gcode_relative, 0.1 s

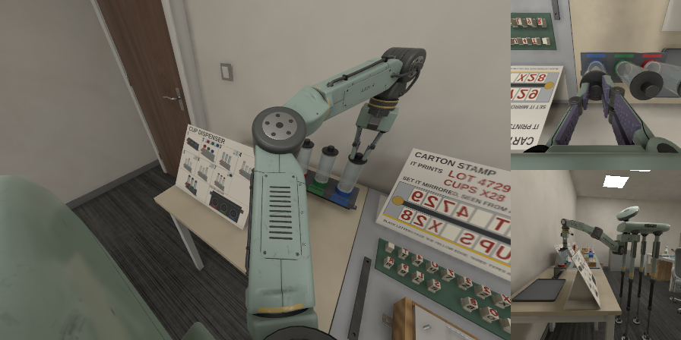R 805 51 275, 0 0 -100, -1 100 0, 20. Base. Head 36 38. Camera 226 51 573, 64 46 -62, 59 -81 0

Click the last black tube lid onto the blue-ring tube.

G91 G1 X0.2 Y0.0 Z-2.9 A0.0 B0.0 C0.0 S12.2
